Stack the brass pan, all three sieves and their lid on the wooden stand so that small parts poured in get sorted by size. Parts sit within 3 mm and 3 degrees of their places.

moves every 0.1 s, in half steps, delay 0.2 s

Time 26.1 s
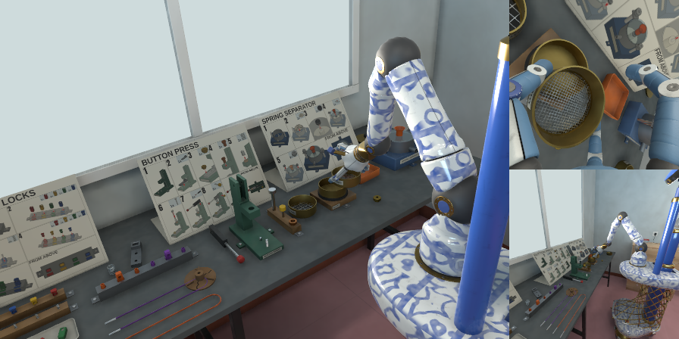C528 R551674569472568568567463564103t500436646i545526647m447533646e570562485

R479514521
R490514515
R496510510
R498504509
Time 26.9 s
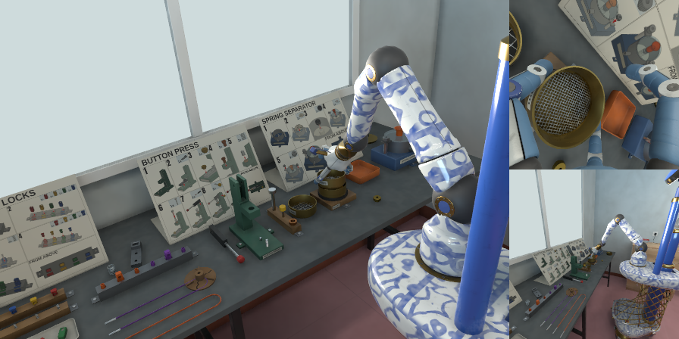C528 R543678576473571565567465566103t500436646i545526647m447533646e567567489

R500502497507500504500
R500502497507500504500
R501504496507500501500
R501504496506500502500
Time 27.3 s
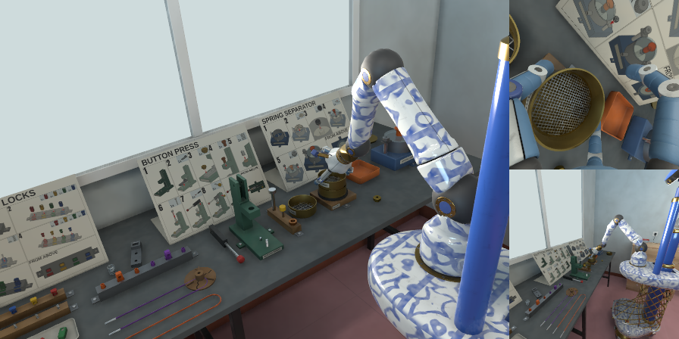C528 R543679575471566569567463564102t500437647i545526647m447533646e565568489

R500504497
R501504499t500502500m504495500
Rt500501500m501498500
Rt500499500m499500500
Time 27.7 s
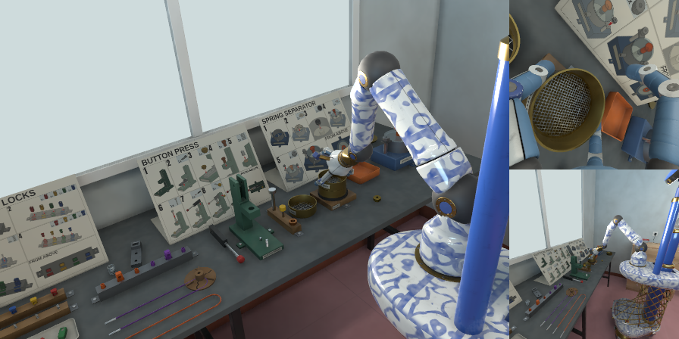C528 R544679575470563572568461562102t500438647i545526647m447534646e563569489

Rt500499500i501501500m498500500
Rt500498500i502501500m498500500
Rt500497500i503502500m498500500
Rt500494500i507504500m495502500
R500500500t500491500i515508500m488504500
Ri515508500m489503500
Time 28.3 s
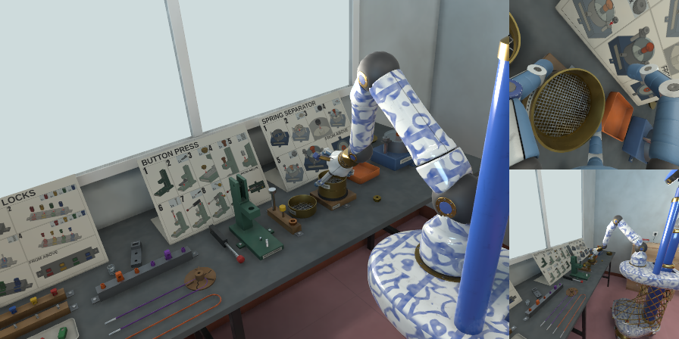C528 R544680575470563572568461562106t500435647i547527647m445535646e563569489

Rt500496500m495501500
R500500500501500499500m501498500
hold
Rt500501500
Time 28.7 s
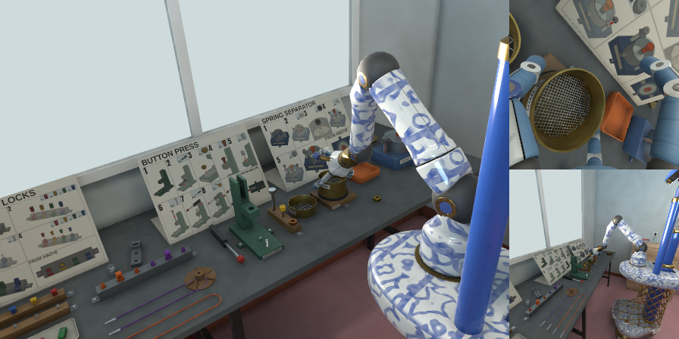C528 R544680575470563572568461562131t500427647i562536647m435538646e563569489

hold
hold
hold
R501480496
R502460491t500497500i502502500m498501500
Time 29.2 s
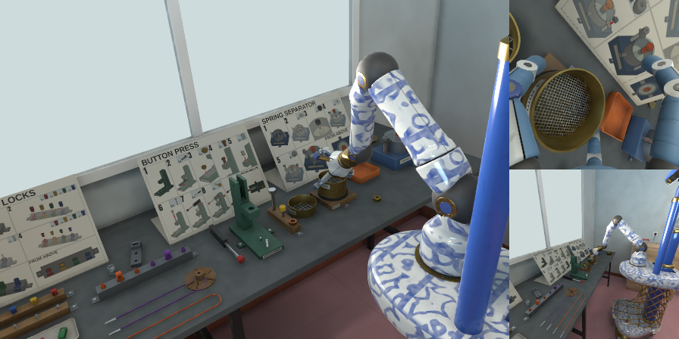C528 R544680575471563572568461562129t500427647i563536647m437537646e563569489

R512442487t500494500i505503500m495503500
R526436489500504500500
R555448495500510500500
R581464508501516499500
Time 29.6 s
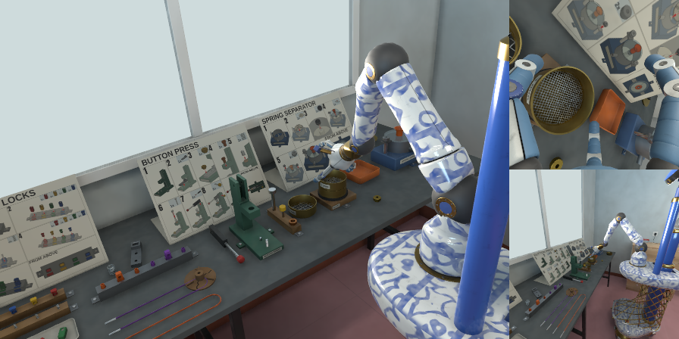C528 R547668572472563572569461561139t500422646i567539647m433539646e569561482

R599480516503520500500e525488496
R604488518503520500500e523496504
R607498518503522500500
R607506518501522501500
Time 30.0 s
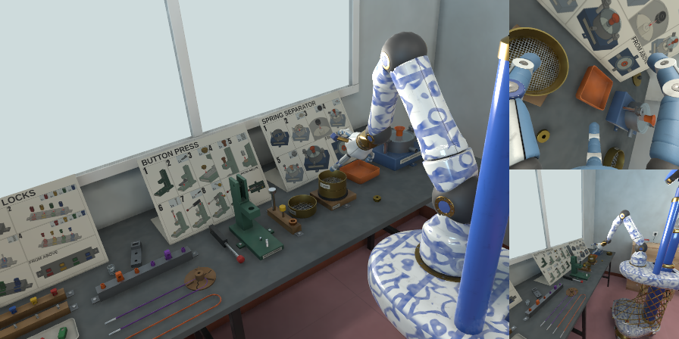C528 R564663575480562576575460552141t500421646i568539647m432540646e574558480

R606512519501522501500
R606514519501522499500
R604516518501522499500
R606516517503522500500
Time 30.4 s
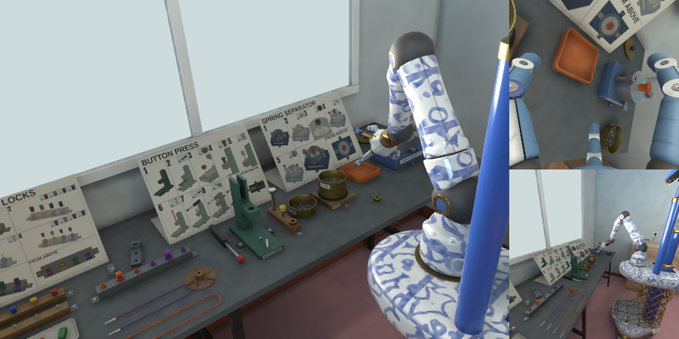C528 R591665580494561579583460537141t500421646i568539647m432540646e581560486

R607516518503522500500e521524537
R607518518503520500500e521526537
R604518518503520500500
R606518517503522500500
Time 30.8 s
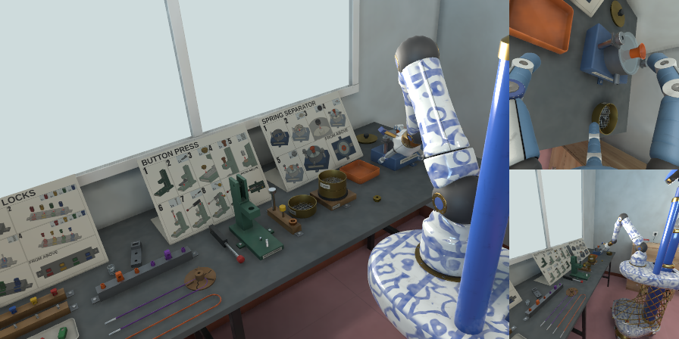C528 R615669584506560580588459523141t500421646i568539647m432540646e587565494

R604524518501522499500
R602530518501522499500
R599532516503520500500
R590532513503518500500
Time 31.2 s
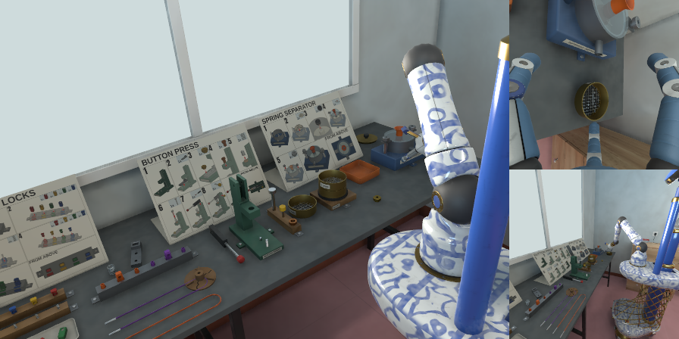C528 R639674588519559579591459508141t500421646i568539647m432540646e595572502

R567526512501514499500
R543518509501510499500
R521508503
hold
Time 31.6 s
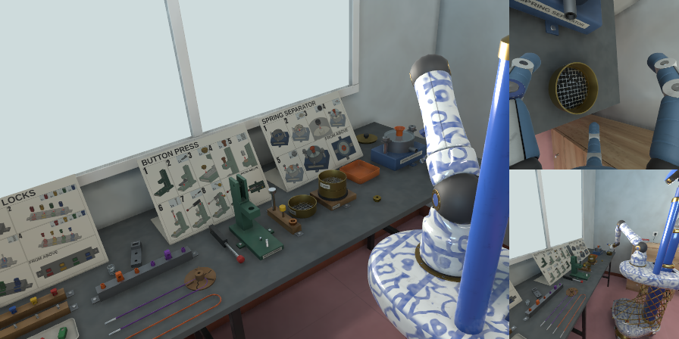C528 R654680591528558577591459498141t500421646i568539647m432540646e601580507

hold
hold
R502508513t500504500i498499500m503498500
R509516526t500505500i496498500m505497500e501526517
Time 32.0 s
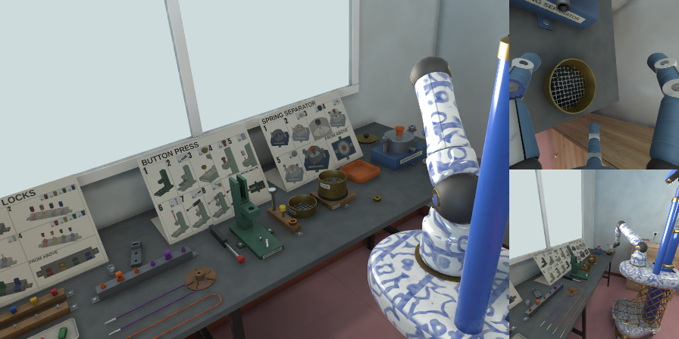C528 R655680591528557577591459497141t500421646i568539647m432540646e601580508

R513526533t500503500i499500500m501499500
R513532530t500509502i488493503m511493503
R511532521t500499500i499499500m501499500
R508528512t500504501i493496502m509495502
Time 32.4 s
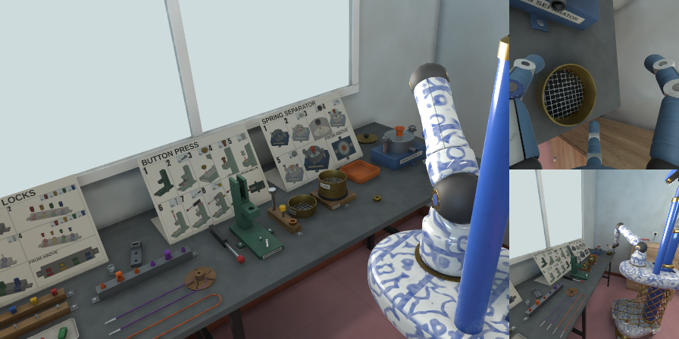C528 R657686597528557577591459498131t500427647i564537647m436537647e603587512

R503526508t500512502i483490502m518490502
R502522504t500499499i503502498m497502499
R500512503m491505498
R500504500t500492498i512507497m486506497
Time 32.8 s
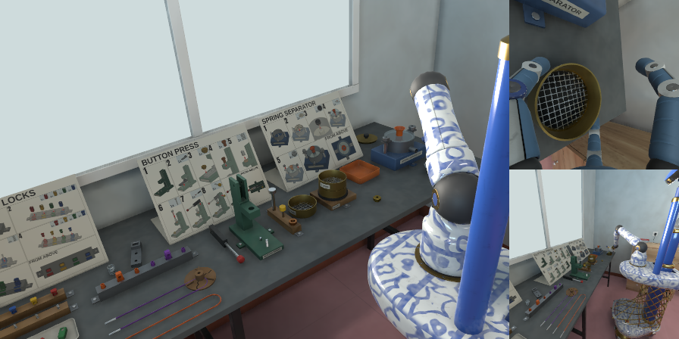C528 R659691599528557577591459498110t500434649i553530650m447532649e604592514

Rt500497499m494503498
Rt500506500i498499500m501499500
Rt500511500i492495500m508495500
Rt500508500i490494500m511494500
